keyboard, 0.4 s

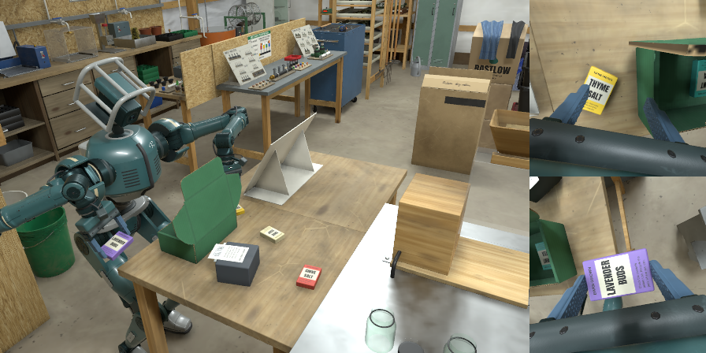R -483 731 1014, 31 95 4, -48 19 -86, 89. L -173 797 1407, 3 97 -23, -74 -13 -66, 80. Base. Camera 1696, -2 46 89, 100 4 0

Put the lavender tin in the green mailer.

R> d82 r2 w75 k5 e1 x13 L> d9 f30 w26 i5 e10 l3
